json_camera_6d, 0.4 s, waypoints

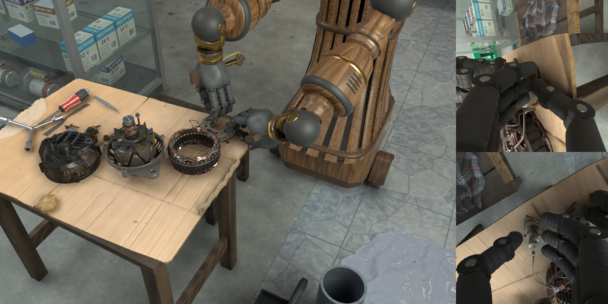R -39 -111 1145, 2 74 68, 61 53 -59, 22, tips 0 -20 145, 23 19 147, 0 19 147, -23 18 147. L 29 -55 1115, -54 -3 84, 36 90 26, 0, tips 0 7 144, 23 -4 146, 0 -7 147, -23 -9 148. Camera 1242, -2 -73 -68
{"right": {"position": [-0.039, -0.111, 1.145], "rotation": [0.791, -0.424, 0.442, 0.612, 0.527, -0.590], "gripper": 0.022, "thumb": [0.000, -0.020, 0.145], "index": [0.023, 0.019, 0.147], "middle": [0.000, 0.019, 0.147], "ring": [-0.023, 0.018, 0.147]}, "left": {"position": [0.029, -0.055, 1.115], "rotation": [0.764, -0.441, 0.472, 0.360, 0.897, 0.255], "gripper": 0.000, "thumb": [0.000, 0.007, 0.144], "index": [0.023, -0.004, 0.146], "middle": [0.000, -0.007, 0.147], "ring": [-0.023, -0.009, 0.148]}}

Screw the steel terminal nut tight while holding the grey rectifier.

{"right": {"position": [-0.040, -0.109, 1.145], "rotation": [0.106, -0.674, 0.732, 0.994, 0.057, -0.092], "gripper": 0.022, "thumb": [0.000, -0.021, 0.145], "index": [0.023, 0.018, 0.147], "middle": [0.000, 0.020, 0.147], "ring": [-0.023, 0.019, 0.147]}, "left": {"position": [0.029, -0.054, 1.116], "rotation": [0.763, -0.443, 0.471, 0.363, 0.896, 0.255], "gripper": 0.000, "thumb": [0.000, 0.005, 0.144], "index": [0.023, -0.004, 0.146], "middle": [0.000, -0.003, 0.146], "ring": [-0.023, -0.004, 0.146]}}
